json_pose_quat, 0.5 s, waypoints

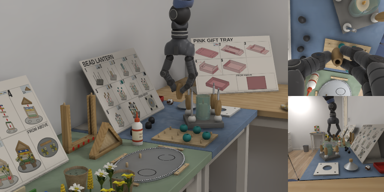R 617 -525 170, 1 1 -100, -94 34 -1, 14, tips 0 -20 176, 15 17 178, -15 17 178. Base. Camera 729 1198 538, 1 -97 -23, -100 -1 -2
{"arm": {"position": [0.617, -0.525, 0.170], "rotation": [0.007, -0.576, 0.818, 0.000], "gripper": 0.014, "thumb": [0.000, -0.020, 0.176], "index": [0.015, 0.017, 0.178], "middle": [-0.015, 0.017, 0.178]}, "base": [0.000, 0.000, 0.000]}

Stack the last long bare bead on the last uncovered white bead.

{"arm": {"position": [0.569, -0.567, 0.227], "rotation": [0.001, -0.576, 0.818, 0.002], "gripper": 0.000, "thumb": [0.000, -0.010, 0.172], "index": [0.015, 0.010, 0.175], "middle": [-0.015, 0.009, 0.175]}, "base": [0.000, 0.000, -0.001]}
